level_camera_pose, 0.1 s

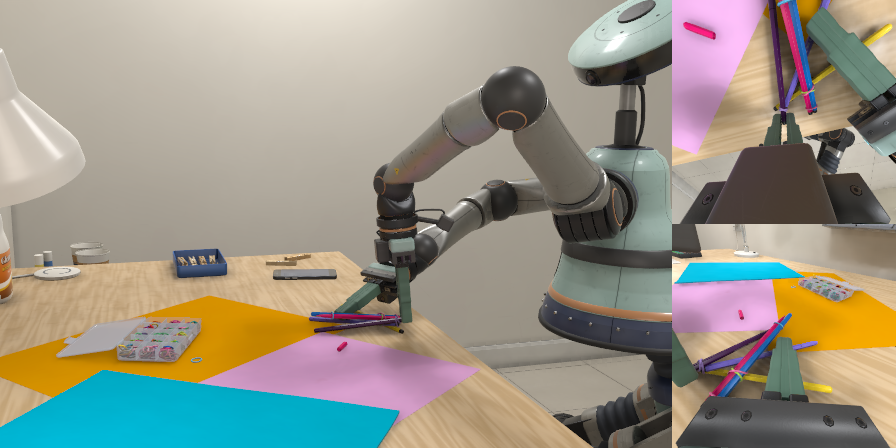R 14 395 1340, -66 35 -66, -70 2 71, 0. L 121 386 1299, 11 99 0, -7 1 100, 7. Camera 417, 0 17 98, 100 0 0
R504599585434535434430502571000 L530596575511599500493501600007

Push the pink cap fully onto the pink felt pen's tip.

R504599585434536434430502571000 L530597575511599500493501600000
